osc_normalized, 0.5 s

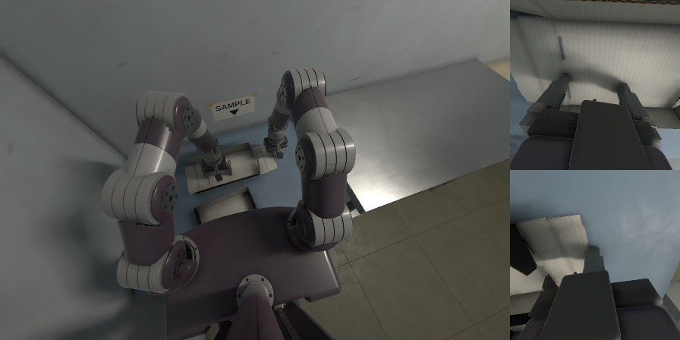R 447 -216 13, 0 -3 -100, 8 -100 3, 0. L 403 59 14, 0 0 -100, -6 -100 0, 94. Base. Camera 1 -16 771, 45 -10 -89, -23 -97 0

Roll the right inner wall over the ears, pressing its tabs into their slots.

[-0.009, 0.047, 0.132, 0.000, 0.000, 0.000, 0.99, 0.000, 0.000, 0.000, 0.000, 0.000, 0.000, -1.00, 0.000, 0.000, 0.000]
